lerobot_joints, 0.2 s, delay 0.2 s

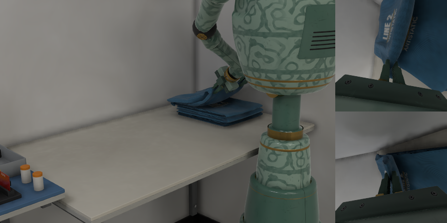R joints 17 13 -26 72 17 -37 108, 562 -176 152, 75 17 -63, -60 -22 -77, 7. L joints 57 -6 -119 57 38 -82 58, 503 1 149, 76 17 -63, -59 -21 -78, 9. Torso joints 558. Base. Camera -1266 1029 614, 88 -39 -27, -41 -91 -2
{"right_j1.pos": 17.1, "right_j2.pos": 12.6, "right_j3.pos": -25.7, "right_j4.pos": 71.7, "right_j5.pos": 17.5, "right_j6.pos": -36.9, "right_j7.pos": 108.2, "right_grip.pos": 7, "left_j1.pos": 57.4, "left_j2.pos": -6.5, "left_j3.pos": -119.0, "left_j4.pos": 57.1, "left_j5.pos": 37.7, "left_j6.pos": -82.2, "left_j7.pos": 58.1, "left_grip.pos": 8, "t1.pos": 557.8, "forward.pos": 0.0, "left.pos": 0.0, "turn_left.pos": 0.0}

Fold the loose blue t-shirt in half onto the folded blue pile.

{"right_j1.pos": 12.9, "right_j2.pos": 13.8, "right_j3.pos": -25.5, "right_j4.pos": 71.9, "right_j5.pos": 16.5, "right_j6.pos": -33.5, "right_j7.pos": 107.3, "right_grip.pos": 4, "left_j1.pos": 52.5, "left_j2.pos": -9.0, "left_j3.pos": -119.9, "left_j4.pos": 53.1, "left_j5.pos": 35.6, "left_j6.pos": -81.6, "left_j7.pos": 59.5, "left_grip.pos": 5, "t1.pos": 557.8, "forward.pos": 0.0, "left.pos": 0.0, "turn_left.pos": 0.0}
